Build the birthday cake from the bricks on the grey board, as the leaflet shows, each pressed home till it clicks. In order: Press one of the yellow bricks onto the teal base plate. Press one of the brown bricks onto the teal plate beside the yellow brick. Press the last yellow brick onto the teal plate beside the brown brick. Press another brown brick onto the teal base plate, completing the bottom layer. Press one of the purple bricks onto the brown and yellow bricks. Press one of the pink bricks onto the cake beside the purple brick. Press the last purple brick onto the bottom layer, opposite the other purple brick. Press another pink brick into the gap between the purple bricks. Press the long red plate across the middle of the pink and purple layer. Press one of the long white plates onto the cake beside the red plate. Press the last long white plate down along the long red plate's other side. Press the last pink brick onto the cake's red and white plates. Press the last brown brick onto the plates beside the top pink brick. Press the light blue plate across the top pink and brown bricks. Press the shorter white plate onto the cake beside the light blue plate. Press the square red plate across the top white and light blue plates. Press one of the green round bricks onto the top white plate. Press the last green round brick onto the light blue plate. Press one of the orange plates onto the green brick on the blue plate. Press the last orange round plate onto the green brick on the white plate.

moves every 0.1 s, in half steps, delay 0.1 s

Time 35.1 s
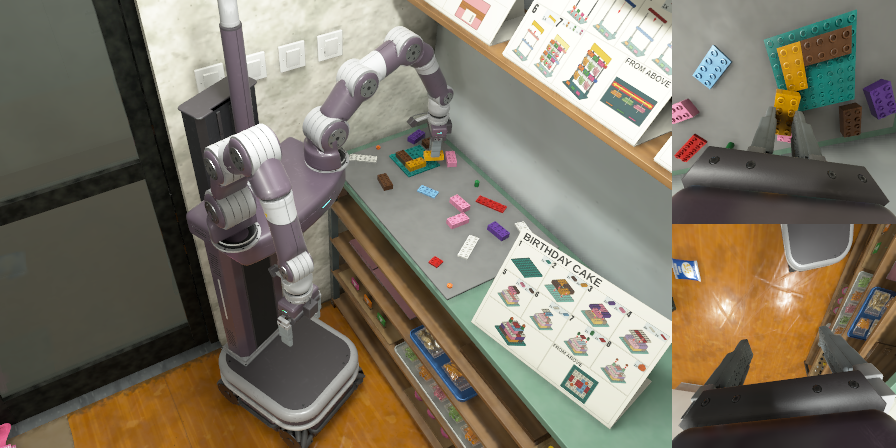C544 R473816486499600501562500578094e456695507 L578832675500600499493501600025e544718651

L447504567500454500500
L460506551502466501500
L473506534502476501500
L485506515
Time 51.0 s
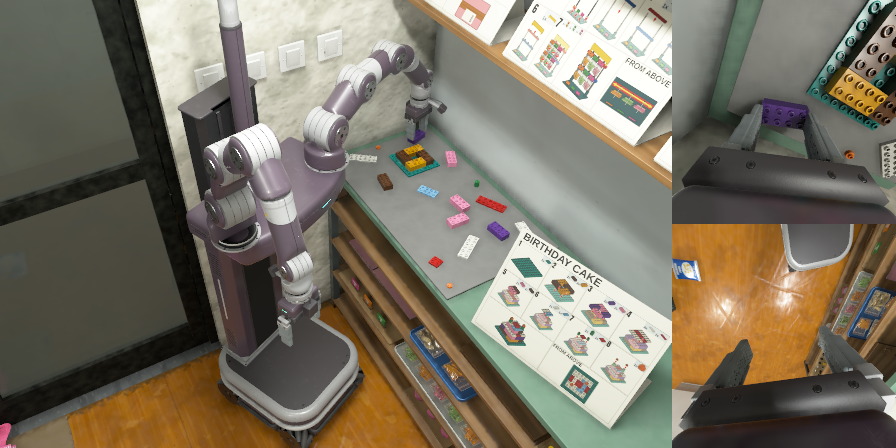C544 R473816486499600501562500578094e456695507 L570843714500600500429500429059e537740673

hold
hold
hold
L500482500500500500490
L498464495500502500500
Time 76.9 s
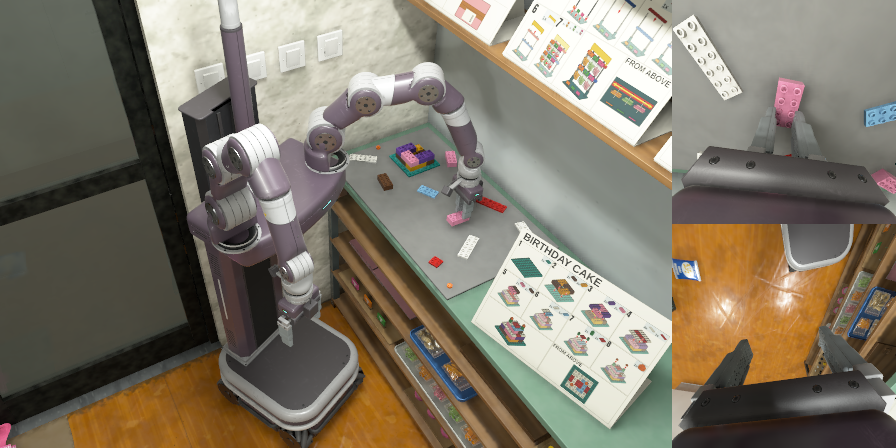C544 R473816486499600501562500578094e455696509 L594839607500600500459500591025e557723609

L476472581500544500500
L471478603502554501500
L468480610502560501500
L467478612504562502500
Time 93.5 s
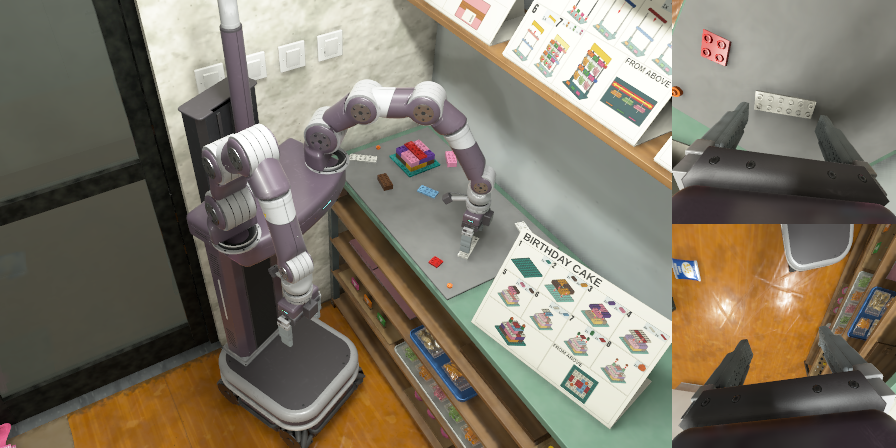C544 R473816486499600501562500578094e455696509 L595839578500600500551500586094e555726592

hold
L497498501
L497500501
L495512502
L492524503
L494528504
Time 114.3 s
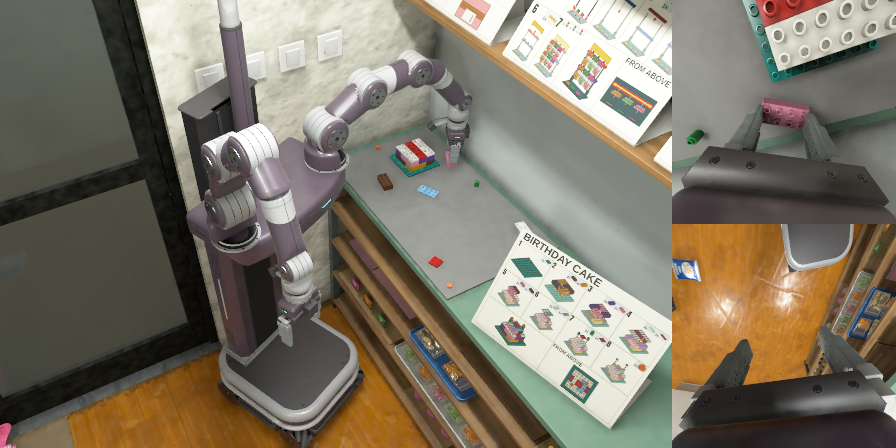C544 R473816486499600501562500578094e455696509 L597843681500600500501500600057e553738654

L494462500500498500500
L476438501500490500500
L455424503500480500500
L430432506500468500500
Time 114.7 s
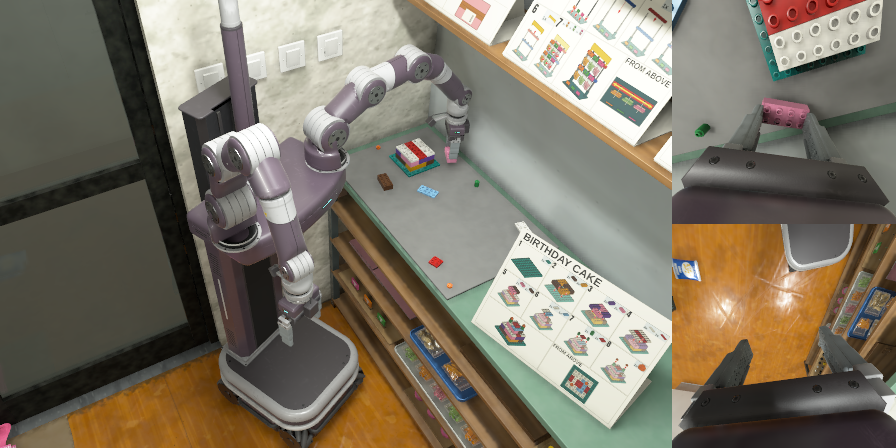C544 R473816486499600501562500578094e455696509 L595836681500600500498500600057e551732653

L415450508500458500500
L409472510497454501500
L412488509497456501500
L432498507499468502500
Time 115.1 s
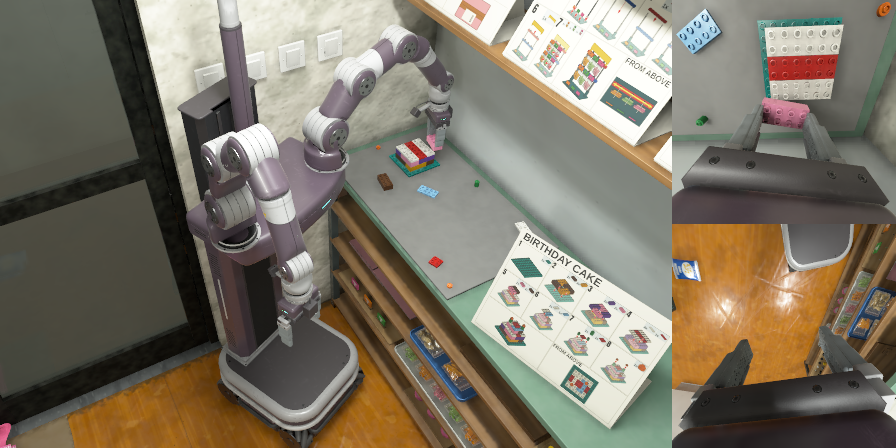C544 R473816486499600501562500578094e455696509 L579825683501600500470500595057e540717653

L457498504499480502500
L478500500499490502500
L491504501
hold
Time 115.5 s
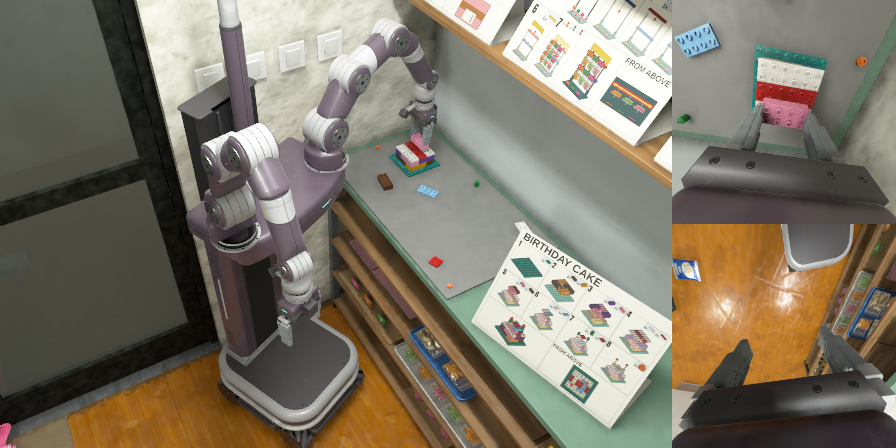C544 R473816486499600501562500578094e455696509 L569825684500600500454500589057e535714654

hold
hold
hold
L501502498
L503508499
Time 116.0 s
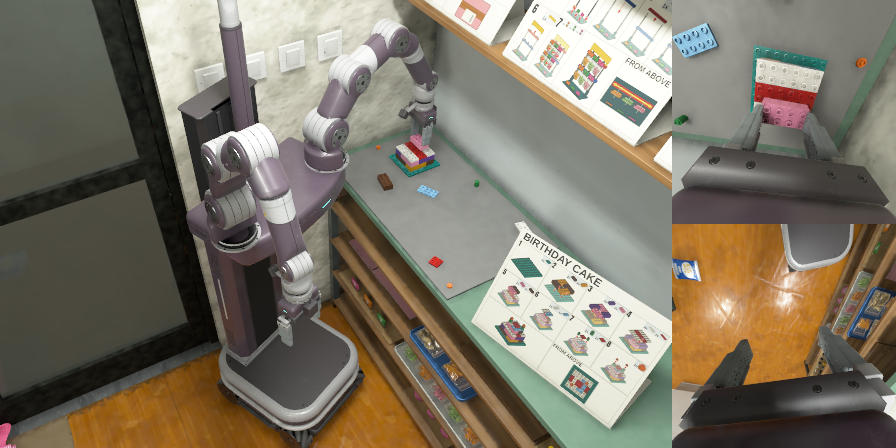C544 R473816486499600501562500578094e455696509 L569826684500600500454500589057e536715655

L501510498
L498510499
L498508499
L498504499
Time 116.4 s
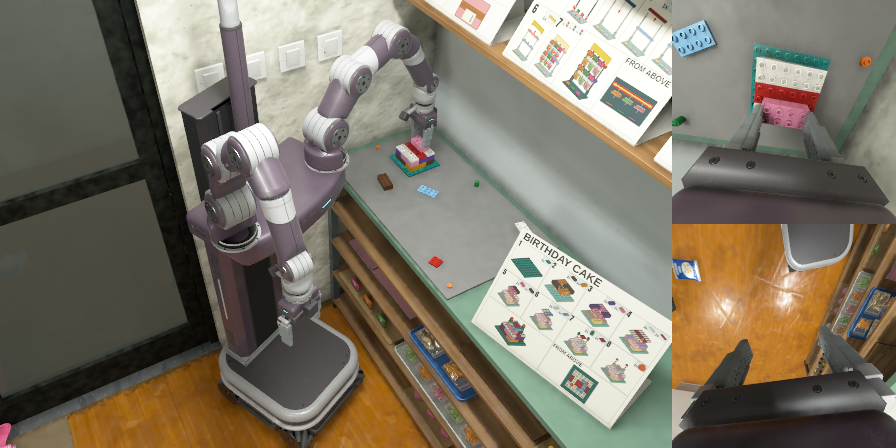C544 R473816486499600501562500578094e455696509 L569828684500600500454500589057e537716655

hold
L496500498
hold
L498500499500498500500
hold
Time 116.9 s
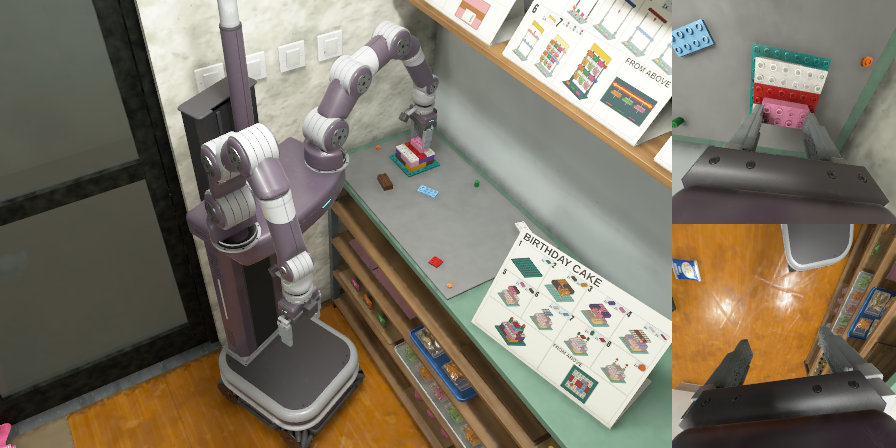C544 R473816486499600501562500578094e455696509 L569829684500600500454500589057e537717655

hold
L497500497
L495500496501498498500
L495500496
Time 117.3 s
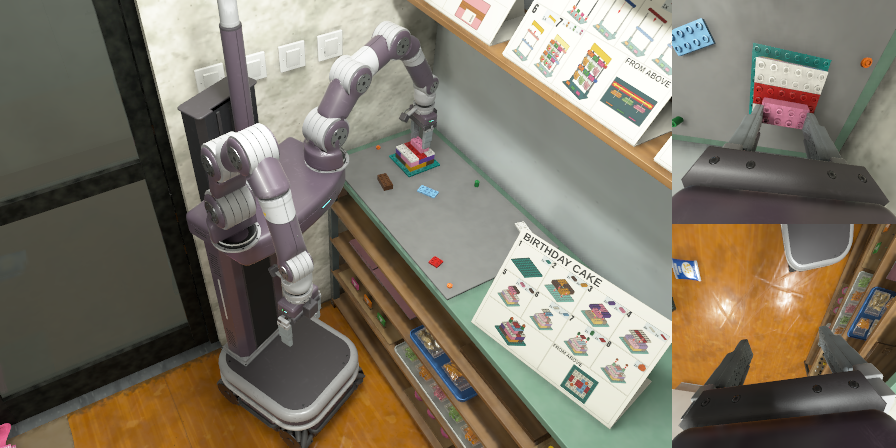C544 R473816486499600501562500578094e455696509 L569829684500600500453500588057e537717655

hold
L496500498
L498502499
L498510499
L498518499
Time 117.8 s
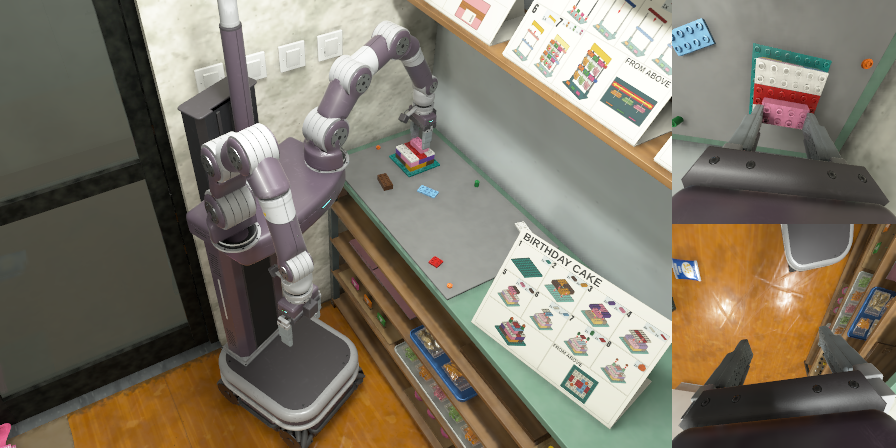C544 R473816486499600501562500578094e455696509 L569829684501600500453500588057e537716655

L498524499
L498530499
L498526499
L498526499
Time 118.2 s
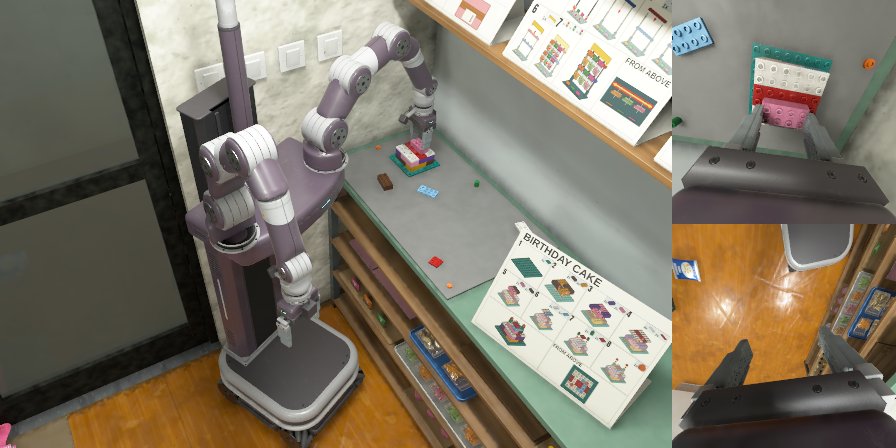C544 R473817485499600501562500578094e455696509 L569830684501600501453500588057e537718656

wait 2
L498512499
L498500499499500502510
L498498499499500502509
hold
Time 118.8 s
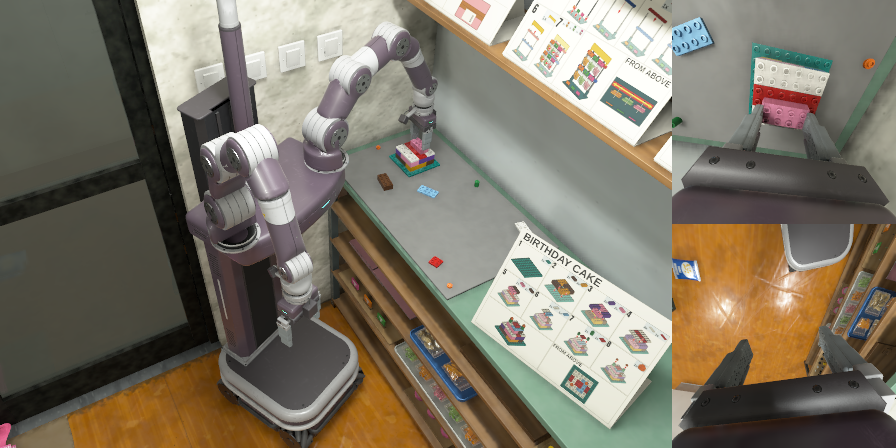C544 R473816486499600501562500578094e455696509 L569830684500600500453500588066e537717656

hold
hold
hold
hold
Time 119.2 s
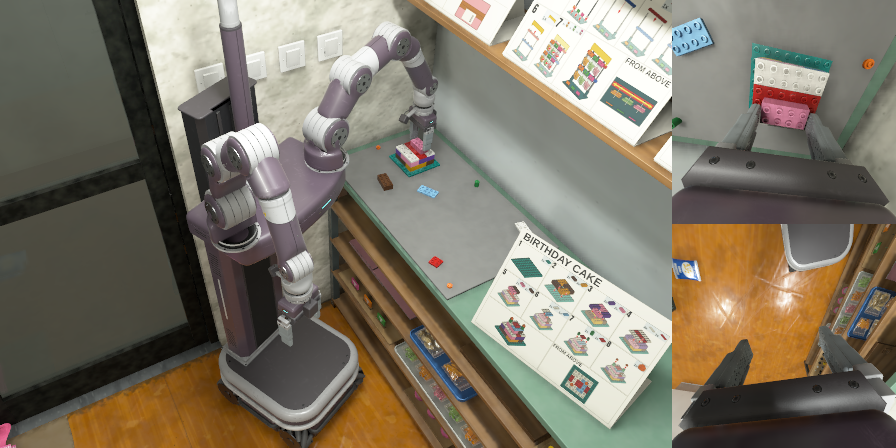C544 R473816486499600501562500578094e455696509 L569830684500600500453500588066e537717656

L498480499
L495464496
L480468481500502500500
L461484463500506500497
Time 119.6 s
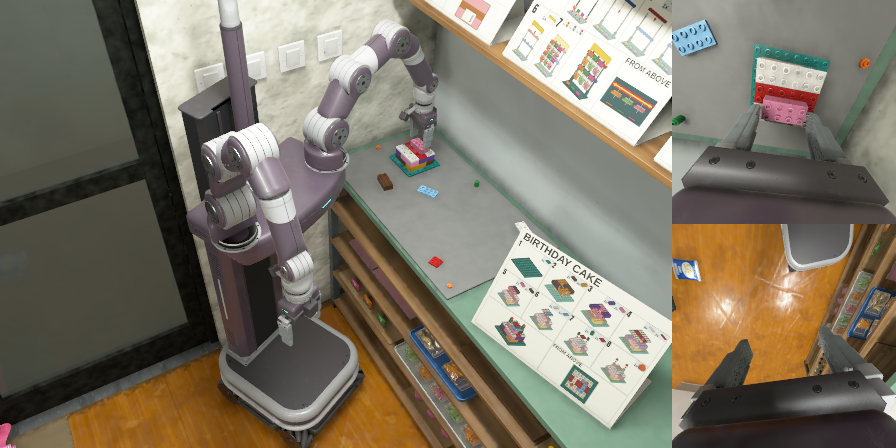C544 R473816486499600501562500578094e455696509 L569827684500600500453500588066e536715654

L441504443500512500500
L426520428499514502500
L420528422499516502500
L420530420498516499500
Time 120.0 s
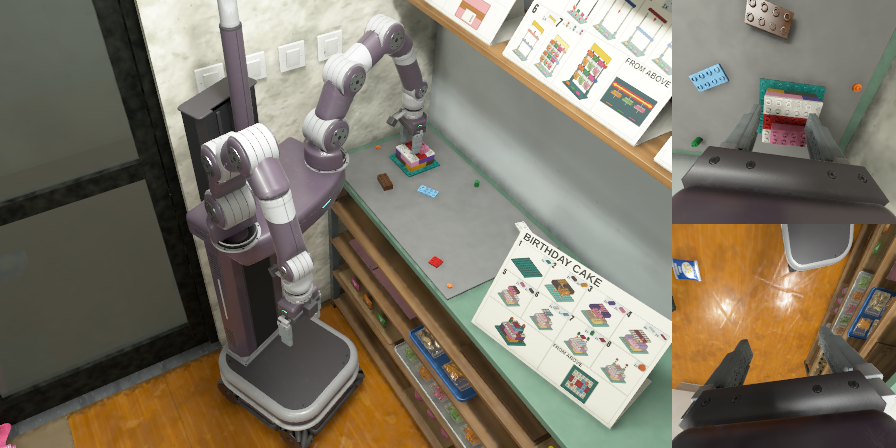C544 R473816486499600501562500578094e455696509 L557827673500600501459499591063e531709649

L426532427498514499500
L435532437499512502500
L451530452499510502500
L464530466
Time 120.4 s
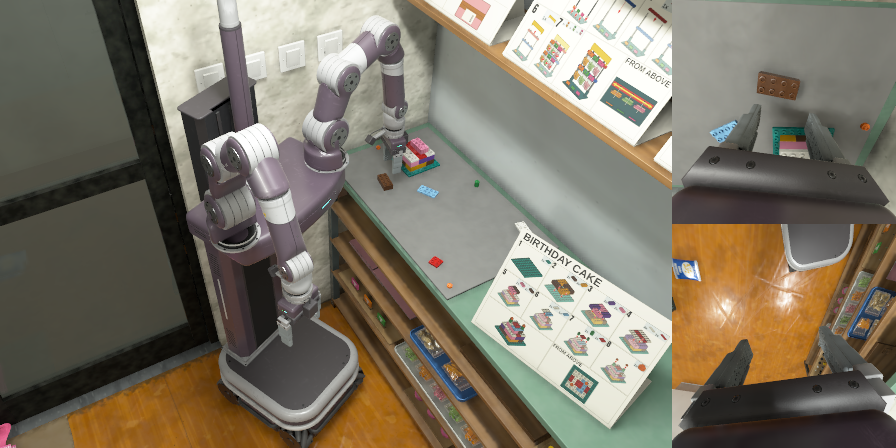C544 R473816486499600501562500578094e455696509 L542834657500600500469500595063e529708646

L482522482500502500500
L494510493500502500500
L498502499
hold
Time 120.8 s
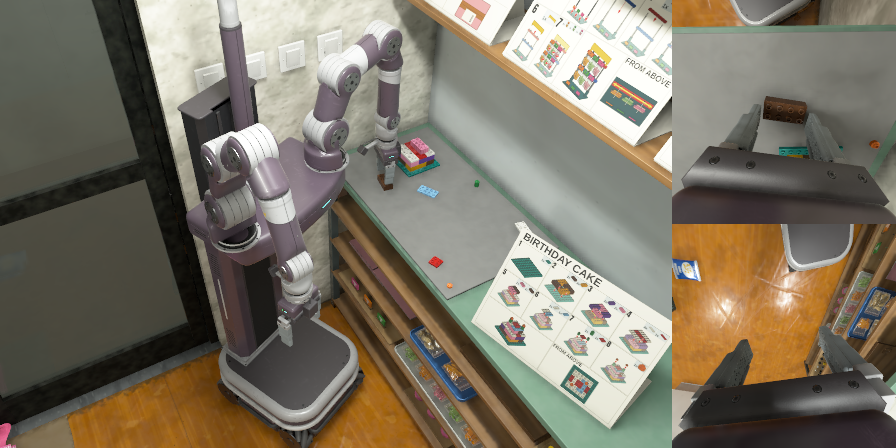C544 R473816486499600501562500578094e455696509 L537839653500600500472500596063e530712647

hold
L502508501500498500500
L503516503500496500500
L503514503
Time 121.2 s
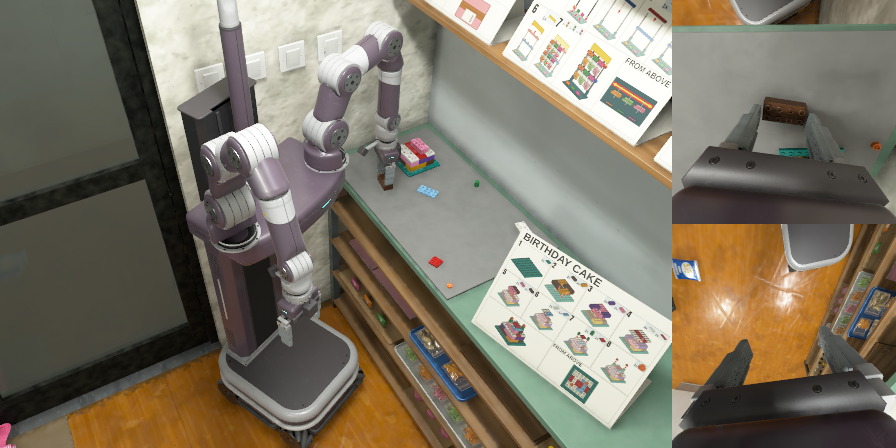C544 R473816486499600501562500578094e455696509 L537840653500600500472500596063e530713647

Re499500502 L500510500e513510512
L498506499e511506509
L498504499500500500496e508504506
L500504500e506504502
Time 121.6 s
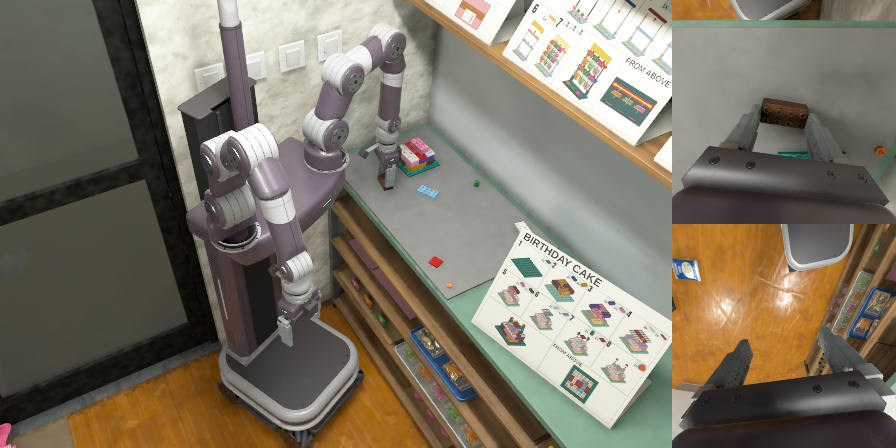C544 R473816486499600501562500578094e455696509 L538843653500600500471500596059e533715650

L500504500e504504502
Le502504501
hold
hold
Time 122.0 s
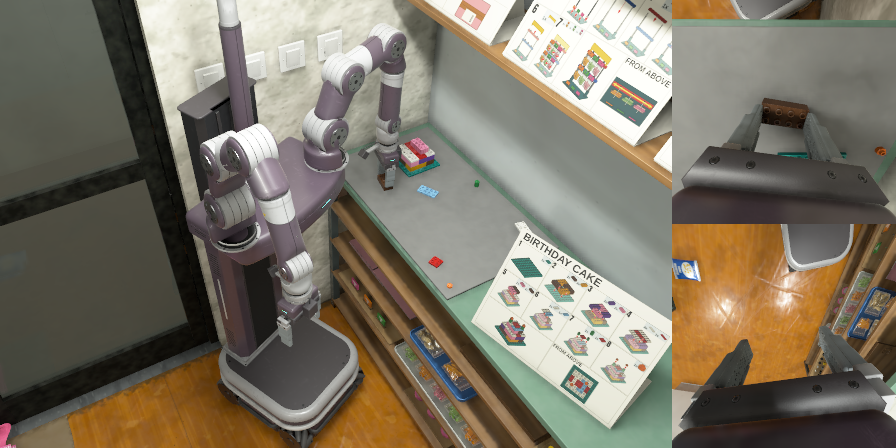C544 R473816486499600501562500578094e455696509 L538843653500600500471500596059e533716650

hold
L498502499500500500487
hold
hold
hold
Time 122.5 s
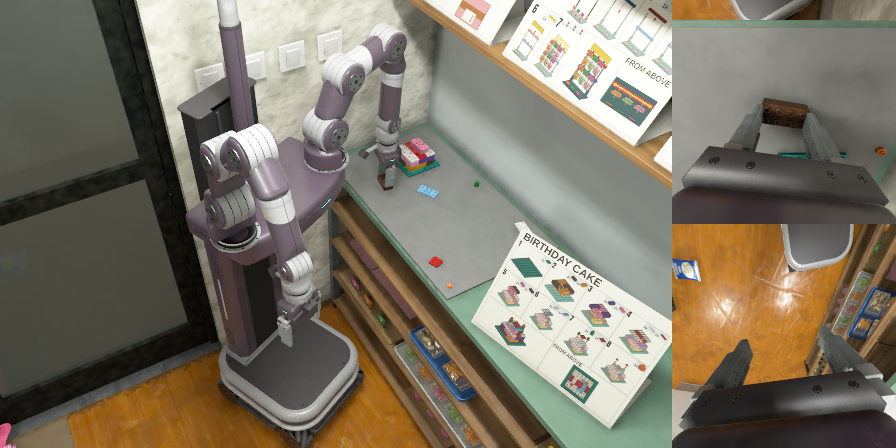C544 R473816486499600501562500578094e455696509 L538843653500600500471500596057e533716650

hold
hold
L500486500
L501468503
L511456515500496500500
